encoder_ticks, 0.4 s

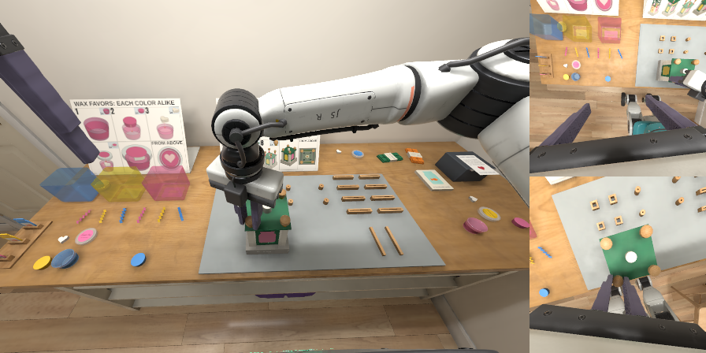R joints 103 10 -98 102 -78 82 -65, 369 24 172, 0 0 -100, -42 -91 0, 24. L joints 155 57 -118 109 -50 108 -121, 331 291 403, 0 0 -100, 18 -98 0, 128. Torso joints 374. Base. Camera 151 -3 544, 70 -3 -72, -4 -100 0
3225,2159,936,3208,1158,2982,1313,24,3816,2701,706,3283,1483,3273,676,128,374,0,0,2048

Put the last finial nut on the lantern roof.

3250,2153,907,3204,1179,2955,1702,14,3815,2702,705,3284,1483,3272,676,128,374,0,0,2048
